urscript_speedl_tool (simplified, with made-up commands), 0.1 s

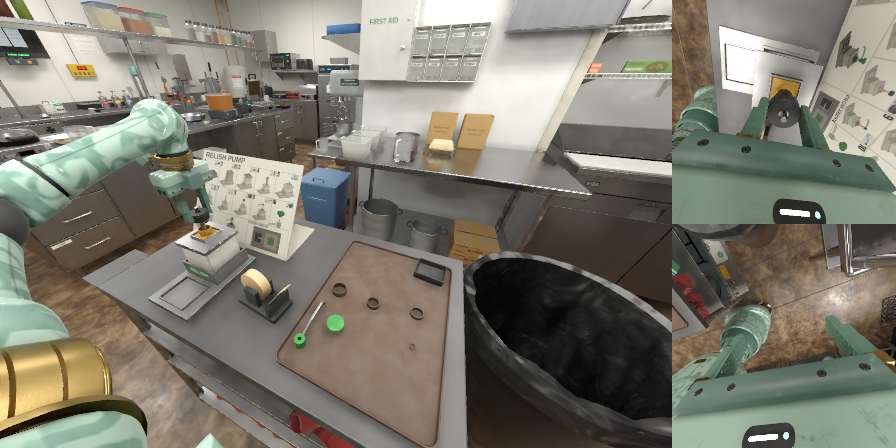R 522 200 -91, 0 100 0, 85 0 -52, 110. L -351 295 488, 0 100 1, 42 -1 91, 42. Base. Head 31 34. Camera 497, 0 56 83, 100 0 0

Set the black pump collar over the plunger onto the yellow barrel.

right: speedl(in_tool([0.000, 0.000, 0.000, 0.00, 0.00, 0.00]), a=5)
right: rq_move(0)
left: speedl(in_tool([0.000, -0.004, 0.087, 0.00, 0.00, 0.00]), a=5)
left: rq_move(167)
set_base([0.000, 0.000, 0.00])
set_head([0.00, 0.00])
